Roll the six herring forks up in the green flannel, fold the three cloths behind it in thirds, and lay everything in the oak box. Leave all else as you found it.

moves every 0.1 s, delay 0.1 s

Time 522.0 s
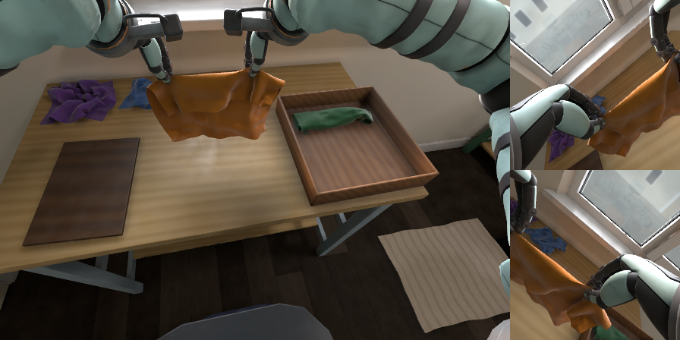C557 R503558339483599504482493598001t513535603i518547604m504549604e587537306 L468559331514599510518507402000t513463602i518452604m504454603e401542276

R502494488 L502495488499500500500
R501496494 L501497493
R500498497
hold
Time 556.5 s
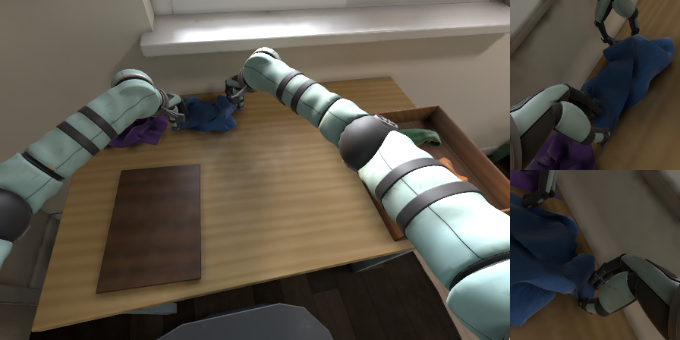C557 R492618387499600507441493580024t513521604i518557605m504558605e552568306 L454618365501600503487503401024t513479605i518443605m504442605e413576275

R500501497 L501501499
R501502498 L500501499
R501503498t500499500i500501500 L500502499
R500498498t500503500i500498500m500499500 L500499499
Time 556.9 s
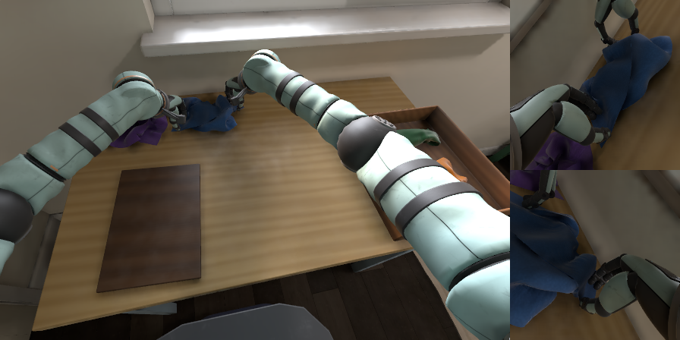C557 R492619387499600508441493580023t513522604i518557605m504558605e551569307 L454619365501600503487504401024t512479605i518443605m504442605e414577276

R501498499t501506499i500495499m500498499
Rt501508498i500494498m500497499
Rt501508498i500495498m500497499
Ri500497500 L500499499
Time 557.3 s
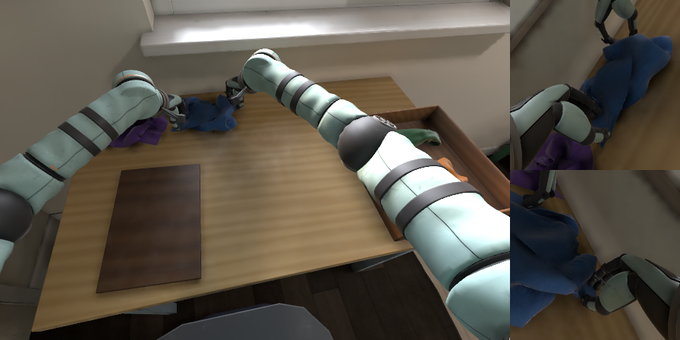C557 R492619387499600507441493580014t513527603i518553604m504556604e551568306 L454618365501600503487503401024t512479605i518443605m504442605e414576275

hold
R500498498t500499501i500500501
Rt500497502m500499501 Lt501500499
R500499498t499496502i500502501m500500501
R501500498 L500500499
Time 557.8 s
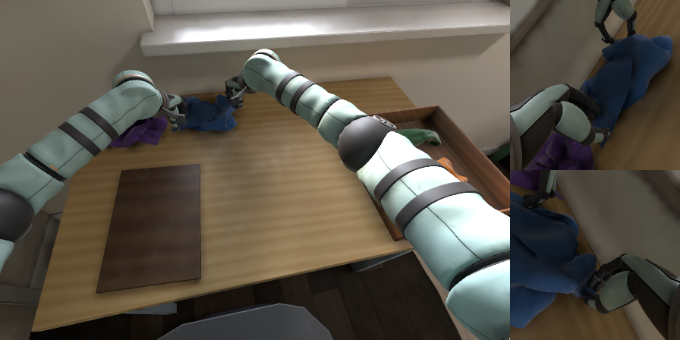C557 R492619387499600507441493580011t513529603i518551604m504555604e551568306 L454618365501600503487503401024t513479605i518443605m504442605e414576275

R501502498i500501500m500499500 L500500499
L500501499t500499500i500501500
Rt500497501 Lt500494499i500504499m500502499
Lt500490498i500507498m500503499
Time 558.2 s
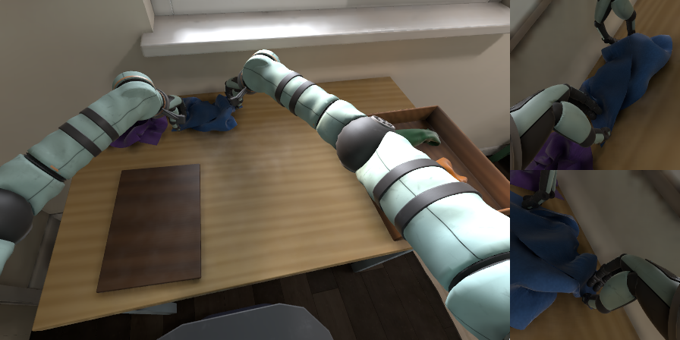C557 R492619387499600508441493580011t512529603i518552605m504554605e550569307 L454619365501600503487503401024t513479604i518443605m504442605e414577276

R501503499 L501502500t500490498
Ri500500501 Lm500502500
Lt500499500i500500501
Lt500503501i500498501
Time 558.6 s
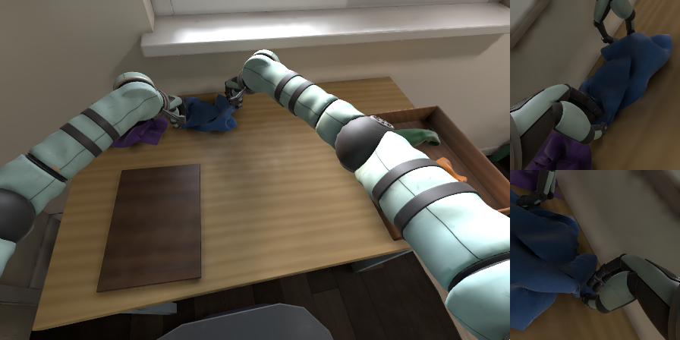C557 R492619387499600507441493580011t512529603i518553605m504554605e550568307 L454619365501600503487503401010t513470602i518449603m504445604e414577276

Lt500504502m500500501
L500500499t500505502i500498501
Li500498501
hold
Lt500505501
L500501500
R501502499t500496501i500502500m500501500 Li500499500
L500501501
R501502500 L501502501t500499500i500502499m500501500
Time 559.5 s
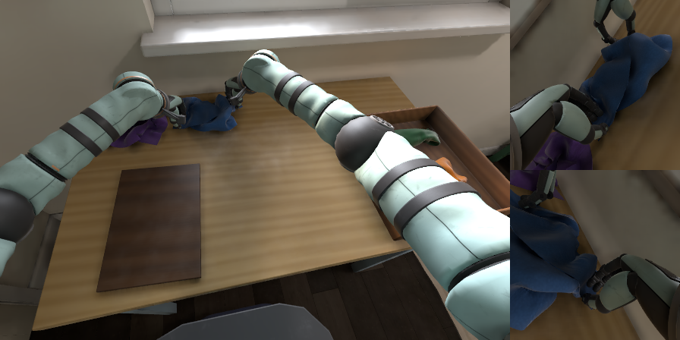C557 R492619387498600507441493580011t512528603i518552605m504554605e550568307 L454619366501600503487504401013t513472603i518447605m504445605e414577276

R501502500t500498501i500499500 L501502501t500494499i500505499m500502500
R500502500t501503500i500496499m500499500 L500502501t501491498i500506498m500503499
R500502500t501508498i500493498m500497499 L500501502
R500502501t501510497i500493498m500496499 L501501502t500495499i500503499
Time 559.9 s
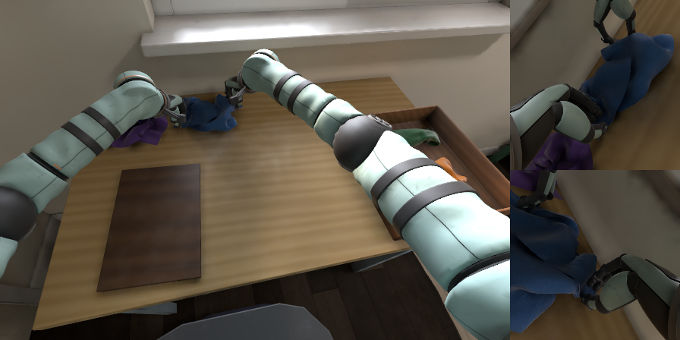C557 R491619388499600507441493580013t512527604i518552605m504554605e549568307 L454619366501600503487503401007t514469602i518450604m504447604e415577277

L501501501m500501500
R500501500i500497499 L501501501
R500501499t501504499i500497499m500499500 Lt500498500i499502500
Rm500499500 Li499503500m500501501
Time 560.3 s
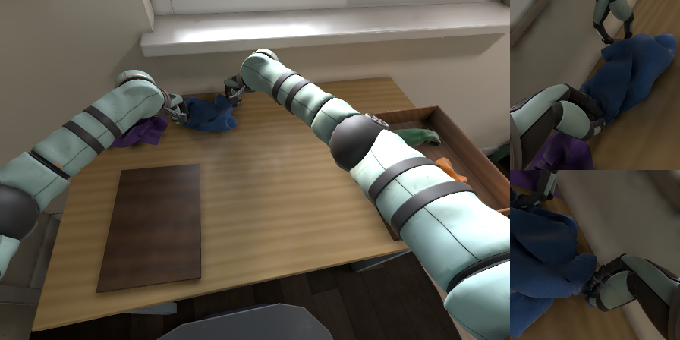C557 R491619388499600507441493580002t513534602i518547604m504551604e547567307 L454619367501600503487503401001t514465601i518452603m504450603e416576277

Rt501505499 L500502500
Ri499497499m500499500 Lt500497499i500503499
Ri499496499 Lt500496499i500504499m500501500
Rm500499500
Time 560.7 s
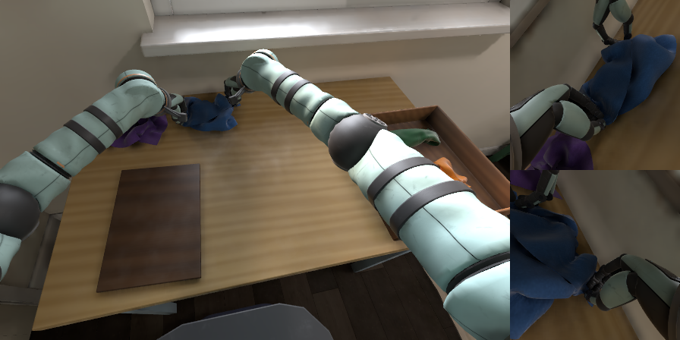C557 R491619389498600508441493580001t512535602i517547604m504549604e546567307 L454619367501600504487504401000t513465602i517453604m504451604e416576277

Rt502505498m500499500
Ri500495499 Lm500501500
Rm500499500 Lt500495499i500504499
L499502499
R501500498 L499501499m500501500
R501498498t502506498m500499500 L500499499t500495498i500505498m500502500
R501496497 L500496499
R501492497 L500492499t500494498i500506498
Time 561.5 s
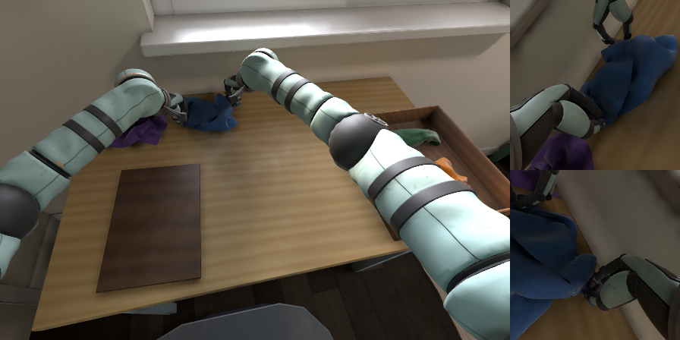C557 R491618388499600507441493580000t512535602i518546604m504548604e547567306 L454619367501600503487503401000t514464602i518453604m504453604e416576277

R502489496i500495498 L500489498
R502487494500501500500 L500487497500499501500
R503485492500503500500t501506498 L500485497500498500500m500501500
R505483491500506500500 L499484497500496500500i499506498
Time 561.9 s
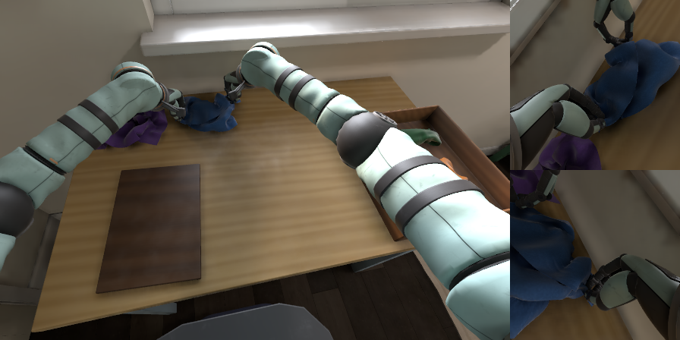C557 R491614387499600507442493581000t513535602i518546604m504548604e550567307 L454615367500600503488503401000t513464603i518454604m504453604e415575277

R505482490500507500500 L499484496500495500500t501494498
R505482489500508501500 L498483496500495500500
R506482488500508501500m500499500 L498482495500495500500
R506482488499508501500i499494498 L498482494500495500500m500501500
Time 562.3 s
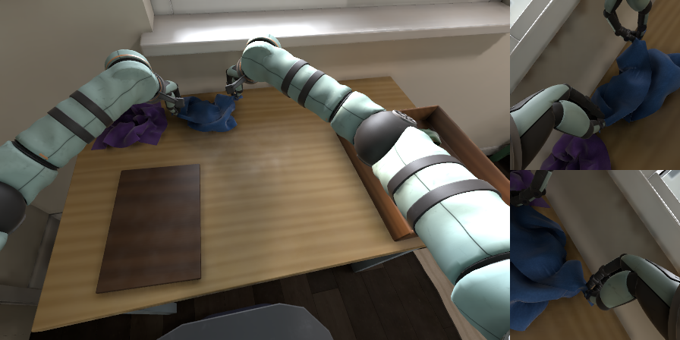C557 R493607383499600508451493587000t513535602i518546604m504548604e558566307 L453608365500600503495503400000t513464603i517454604m504454604e413572277

R506482488499508501500 L498481494500495500500
R506484488499508501500t501506498 L498482494500495500500
R506487490499507502500 L498486495500496500500t501493497
R504491493499504501500 L499490496500497500500
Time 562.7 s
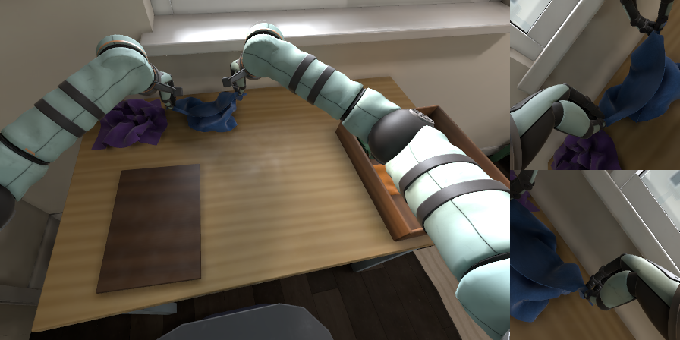C557 R496600379498600507463493592000t512535602i518546604m504547604e564565308 L452601363500600504503504400000t513464603i517454604m504454604e412570277

R502495496 Li500506498
hold
R500499499500500500500
Lm500502499
R501496497500501500500 L500496498
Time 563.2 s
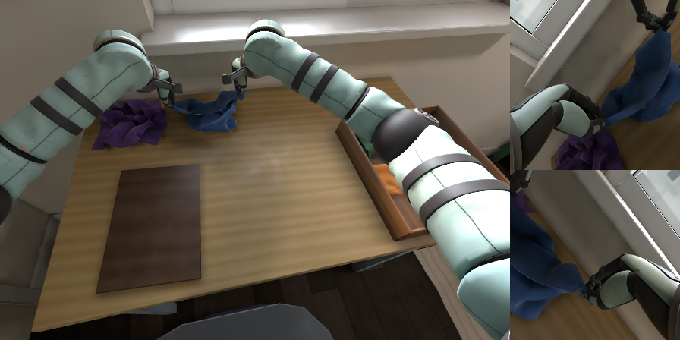C557 R497599378498600507465493593000t512535602i518546605m504547604e565565308 L452599363500600503504503400000t513464602i518454605m504454604e411569277

R502490495500502500500 L500490497500499500500
R502482493500503500500 L500483496500498500500
R504475490500504500500 L500476494500497500500
R505472489500504500500 L500471493500496500500
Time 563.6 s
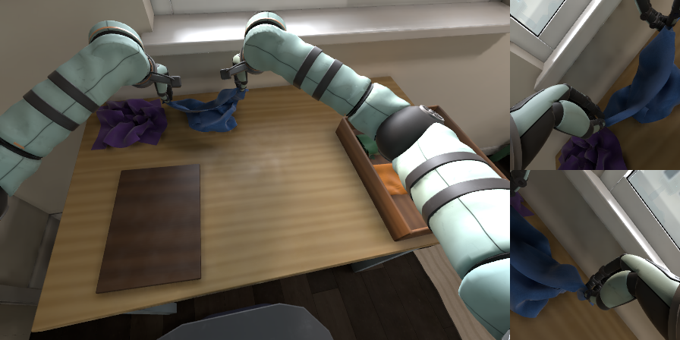C557 R497594376498600507468493595000t512535602i518546605m504547604e566564308 L452594362500600503507503400000t513464602i518454605m504454604e411568277

R505471488500504500500t502507498e505486503 L500470493500496501500
R505471487500504500500e505485503 L500471492500497500500
R504471487500503500500 L500471492500497500500
R504470488500503500500i499493498m500499500 L501471491500497500500
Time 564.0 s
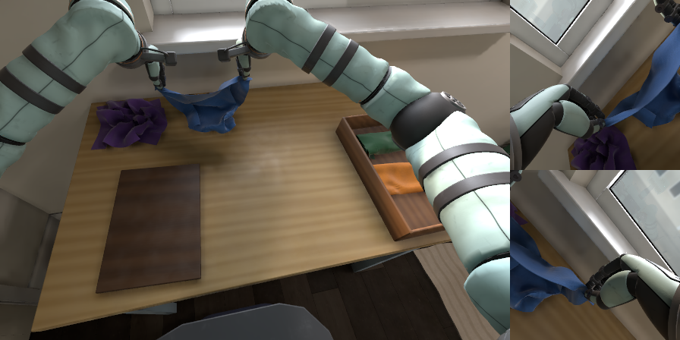C557 R499582371498600507474493596000t512535603i518547605m504547604e570558309 L452582359500600504512504401000t513464602i518454605m504454604e410562278

R504471487500503500500 L501471490500498500500
R505471487500503500500 L501471490500498500500
R505471487t502508497 L501471490501498500500
R505471487500502500500i500492497m500499500 L502471489
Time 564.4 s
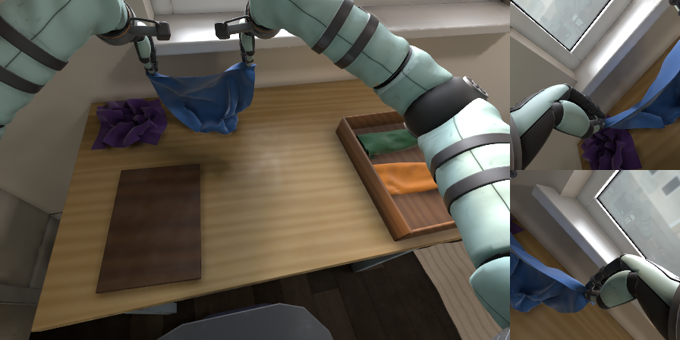C557 R501569366498600508478492597000t512535603i517546605m504546604e572552309 L452570355500600504515504401000t513464602i518454605m504454604e409556279

R504471486500502500500 L502472488501499501500
R504471486500502500500 L502471487502498501500
R505472486 L502471486
R504474487500501500500 L502475487501499500500
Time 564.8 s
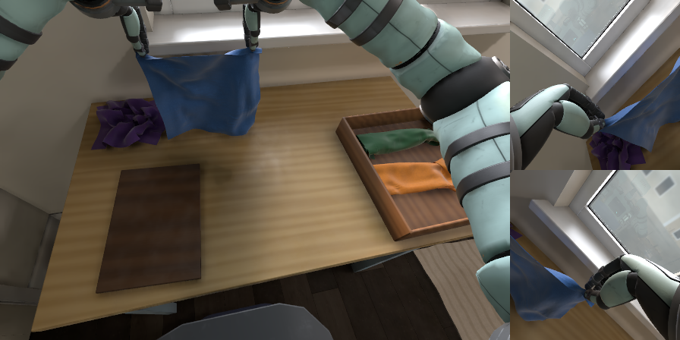C557 R503557360498600508481492598000t512535603i518546605m504545604e574545310 L453557351499600507518507402000t513464602i518454605m504454604e407549280

R503479490 L502480490502500500500
R501487493 L501486493
R501494496 L501493496500500500500
hold
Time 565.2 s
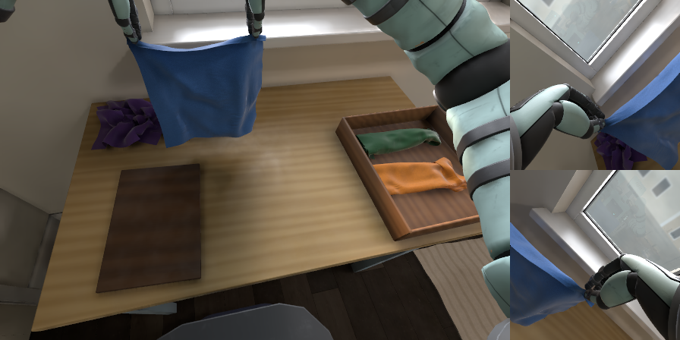C557 R504550357498600508482492598000t512535603i518546605m504545604e575539310 L453550347499600509518509402000t513464602i518454605m504454604e406544279

hold
R500498499
hold
hold
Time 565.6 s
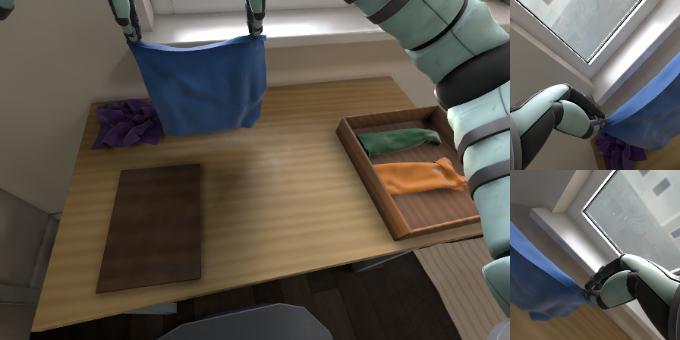C557 R504550357498600508482492598000t512535603i518546605m504545604e575539309 L453550347499600508518509402000t513464602i518454605m504454604e406544279

R500499499501500500500
hold
hold
R500498498
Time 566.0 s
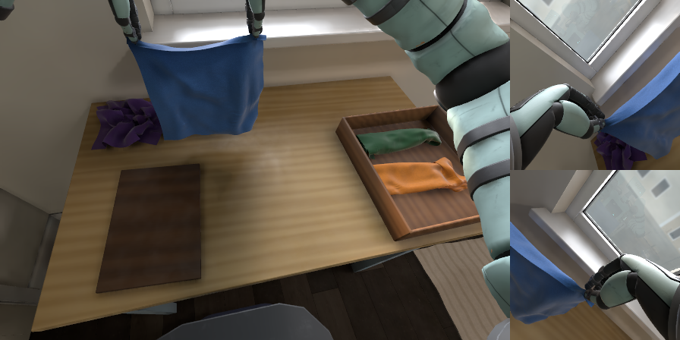C557 R504550357498600509482491598000t512535603i518546605m504545604e575539309 L453550347499600509518509402000t513464602i518454605m504454604e406544279

hold
hold
hold
hold
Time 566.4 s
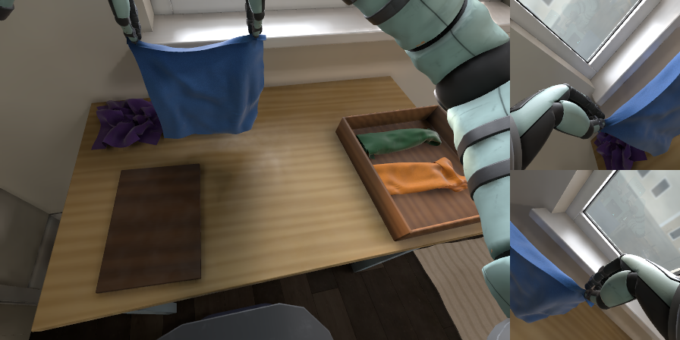C557 R504550357498600509482491598000t512535603i518546605m504545604e575539309 L453550347499600509518509402000t513464602i518454605m504454604e406544279

hold
hold
hold
hold
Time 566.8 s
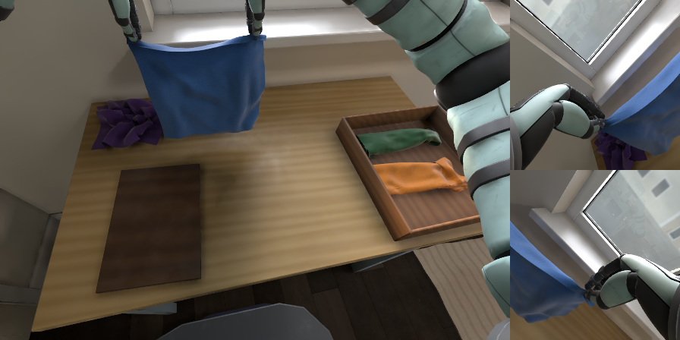C557 R504550357498600509482491598000t512535603i518546605m504545604e575539309 L453550347499600509518509402000t513464602i518454605m504454604e406544279

hold
hold
hold
hold
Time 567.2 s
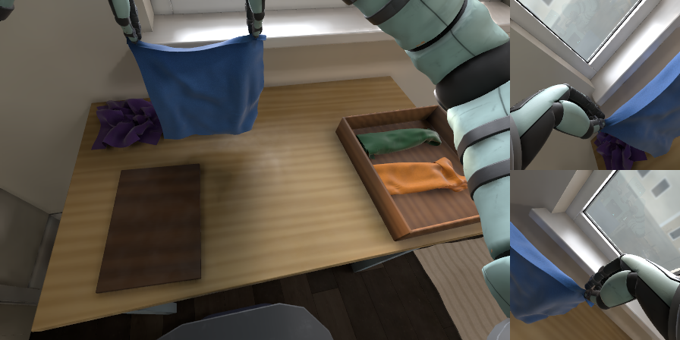C557 R504550357498600509482491598000t512535603i518546605m504545604e575539309 L453550347499600509518509402000t513464602i518454605m504454604e406544279

hold
hold
hold
hold
hold
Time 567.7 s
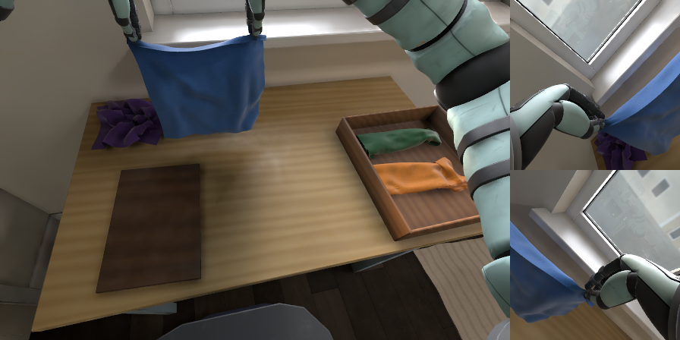C557 R504550357498600509482491598000t512535603i518546605m504545604e575539309 L453550347499600509518509402000t513464602i518454605m504454604e406544279

hold
hold
B498496500
B492487500
R503498498 B484475500
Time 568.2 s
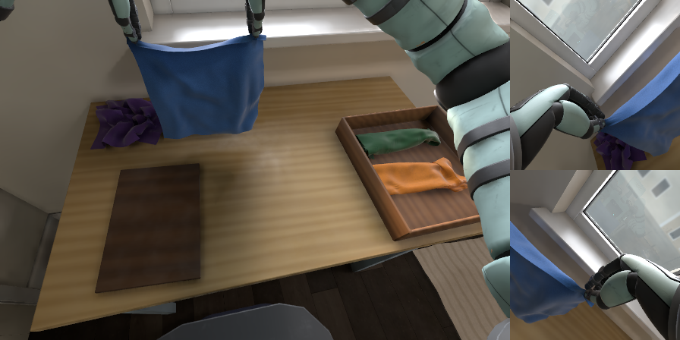C557 R504550356498600508482491598000t512535603i518546605m504545604e575539309 L454551347499600508518508402000t513464602i518454605m504454604e407543279

B478464500
B473456500
B470451499
B470450499
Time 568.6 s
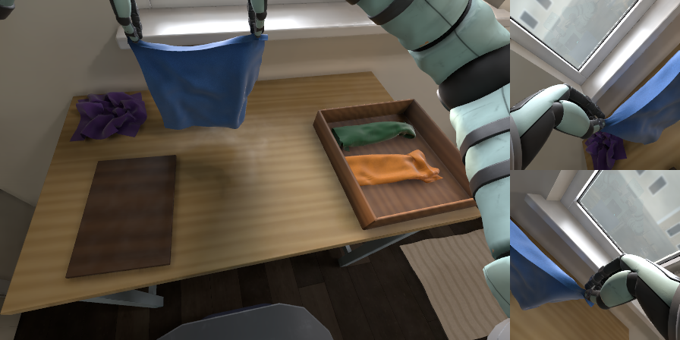C557 R505550356498600509482491598000t512535603i518546605m504545604e573539310 L454550347498600509518509402000t513464602i518454605m504454604e404543281

B472454500
B476461500
B482470500
B489482500
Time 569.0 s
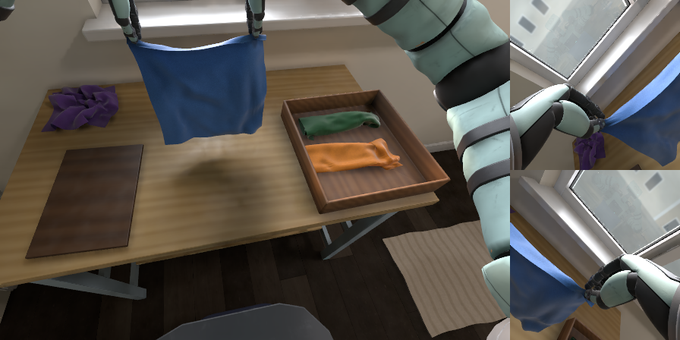C557 R504550357498600509482491598000t512535603i518546605m504545604e571539311 L453550347498600509518509402000t513464602i518454605m504454604e403544281

hold
hold
hold
hold
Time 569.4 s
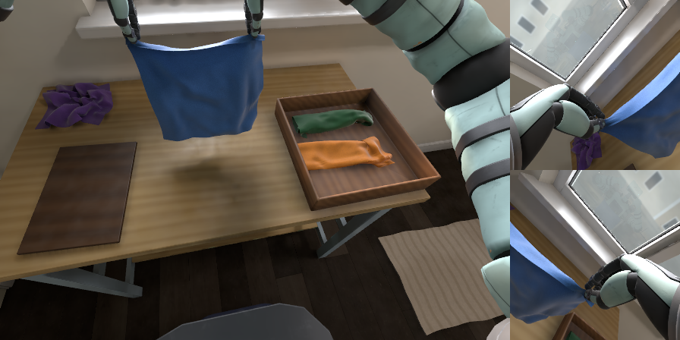C557 R504550357498600508482491598000t512535603i518546605m504545604e574539309 L453551348499600508518508402000t513464602i518454605m504454604e406544279

hold
hold
hold
hold
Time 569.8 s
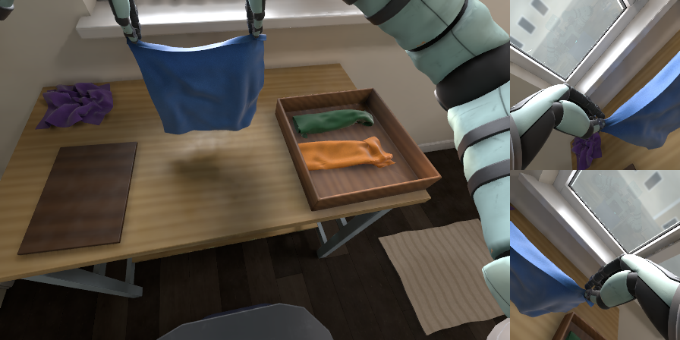C557 R504550357498600509482491598000t512535603i518546605m504545604e574539309 L453550347498600509518509402000t513464602i518454605m504454604e406544280

hold
hold
hold
hold
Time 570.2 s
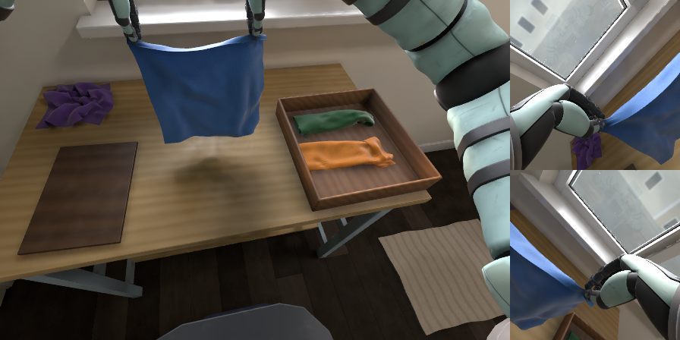C557 R504550357498600509482491598000t512535603i518546605m504545604e575539309 L453550347499600508518509402000t513464602i518454605m504454604e406544279

hold
hold
hold
hold
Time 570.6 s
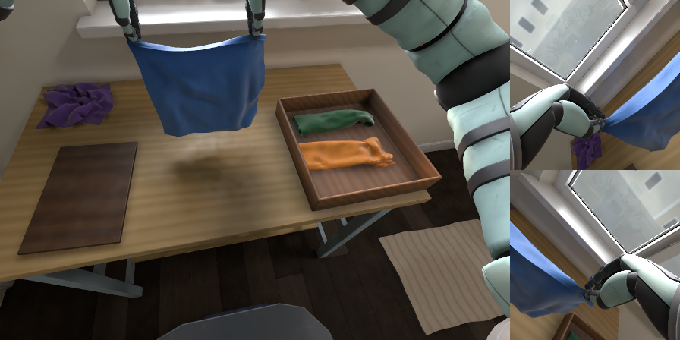C557 R504550357498600509482491598000t512535603i518546605m504545604e575539309 L453550347499600509518509402000t513464602i518454605m504454604e406544279

hold
hold
hold
hold
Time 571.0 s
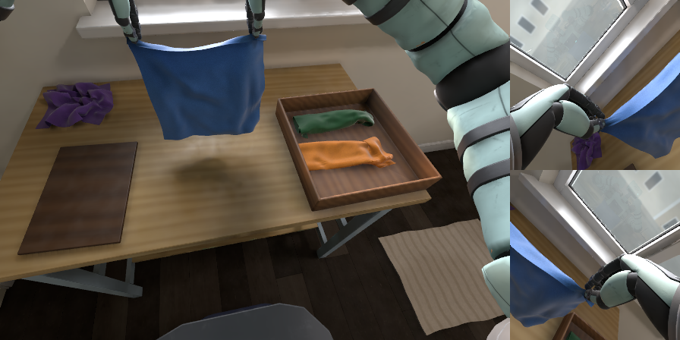C557 R504550357498600509482491598000t512535603i518546605m504545604e575539309 L453550347499600509518509402000t513464602i518454605m504454604e406544279

hold
hold
hold
hold
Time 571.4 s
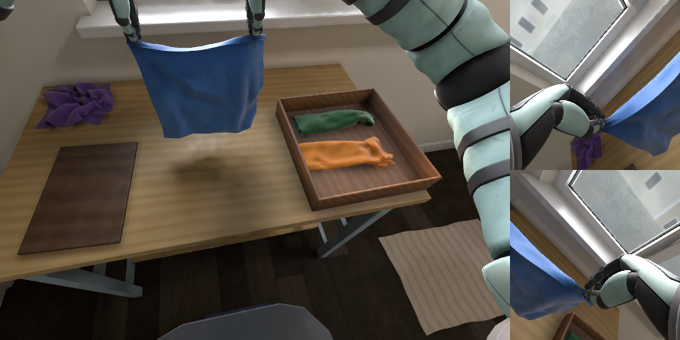C557 R504550357498600509482491598000t512535603i518546605m504545604e575539309 L453550347499600509518509402000t513464602i518454605m504454604e406544279

hold
R499498504 L499498504
R499498511 L497497511
R497498518 L496497517
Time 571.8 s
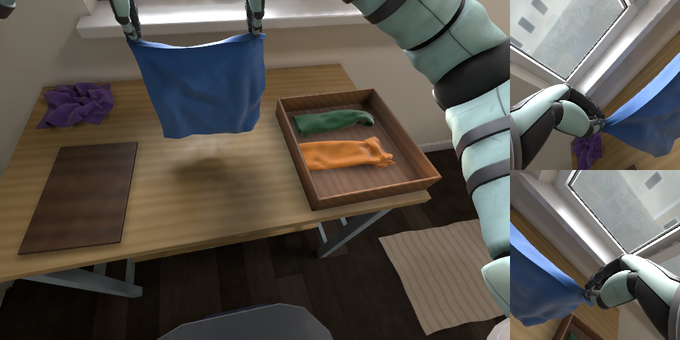C557 R504550358498600509482491598000t512535603i518546605m504545604e574539310 L453550349498600508518509402000t513464602i518454605m504454604e407544280

R496498523 L495498522
R496498525 L495498524
R496498525 L495498524
R495499525 L496500526
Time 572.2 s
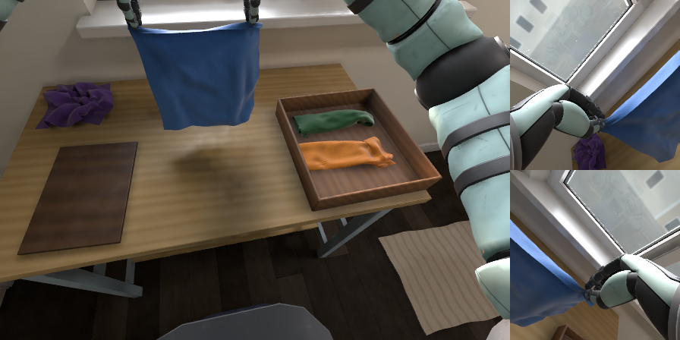C557 R502550369498600508482492598000t512535603i518546605m504545604e569539310 L451550359499600508518508402000t513464602i518454605m504454604e412543282

R495501526 L495502526
R496504522 L495504521
R497506514 L497506515
R499510505 L499510506
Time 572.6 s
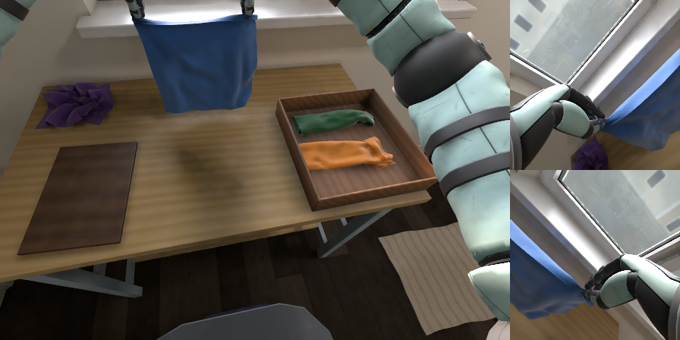C557 R500552380498600508482492598000t512535603i518546605m504545604e561539311 L449552370499600508518508402000t513464602i518454605m504454604e418542285

R500514499 L501513498502500500500
R501516495502500501500 L501515495503499500500
R501516493503500501500 L501517493
R502515489 L502516489502500501500
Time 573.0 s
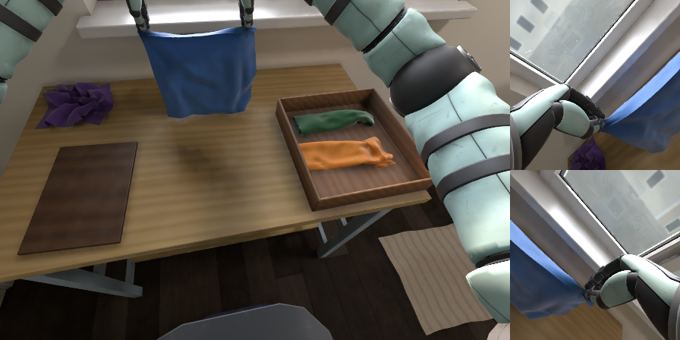C557 R500559380497599510482490598000t512535603i518546605m504545604e562543311 L449558370498599511519511402000t513464602i518454605m504454604e417546285

R503514484502500500500 L503514484
R504513481502500500500 L503513481502500500500
R504513479 L504513479
R504514479501500500500 L504514479501500500500
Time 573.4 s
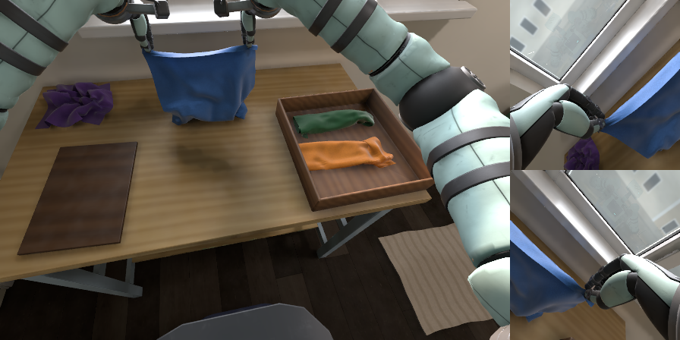C557 R501565373497599513482486597000t512535603i518546605m504545604e568549310 L450566364498599514519514403000t513464602i518454605m504454604e412553282

R504515480501500501500 L504516480
R504516480501500501500 L504516480501500500500
R504516480501500500500 L504516480
R504517479 L504516479501500500500
